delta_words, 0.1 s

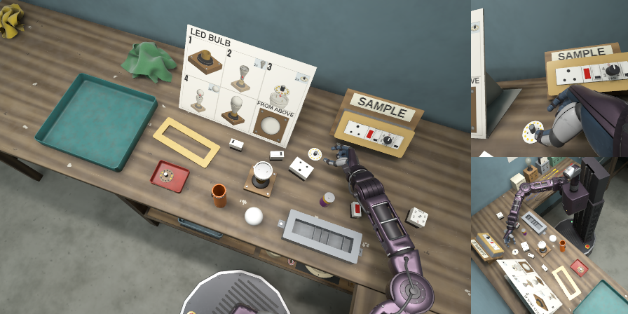R 320 923 414, -60 67 44, 59 0 81, 24, tips 13 14 104, 12 64 105, 6 37 62, -8 34 55, -18 33 50. Base. Camera 980, 1 92 40, 100 -1 0

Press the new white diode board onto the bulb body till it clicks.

R left 13 down 16 away 10 tipaway 0 close 7t499505500i500495500m500500500l500500500 B500500500
